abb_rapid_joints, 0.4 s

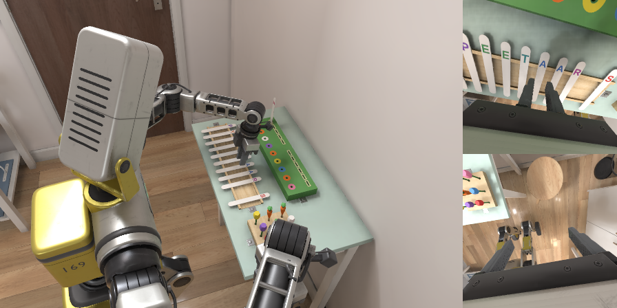R joints -11 114 34 128 122 -91 48, 298 -286 261, 0 0 -100, 0 -100 0, 110. L joints 72 46 -77 86 84 -99 35, 461 261 51, -19 2 -98, -7 -100 0, 23. Torso joints 352. Base. Camera 114 -502 947, 26 64 -72, 93 -37 1
T_ROB_R: MoveAbsJ [-11.4,114.4,34.4,127.7,122.0,-91.2,48.0], vmax, fine, tool0;
T_ROB_R: g_MoveTo 110.0;
T_ROB_L: MoveAbsJ [72.4,45.7,-76.8,85.6,83.9,-98.5,34.9], vmax, fine, tool0;
T_ROB_L: g_MoveTo 23.1;
Set_torso [352.0];
Set_base [0.0,0.0,0.0];

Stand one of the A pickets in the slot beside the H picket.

T_ROB_R: MoveAbsJ [-11.5,114.5,34.4,127.7,122.0,-91.2,48.0], vmax, fine, tool0;
T_ROB_L: MoveAbsJ [71.0,45.4,-77.1,84.8,82.9,-97.1,34.3], vmax, fine, tool0;
T_ROB_L: g_MoveTo 28.1;
Set_base [-0.1,0.0,0.0];
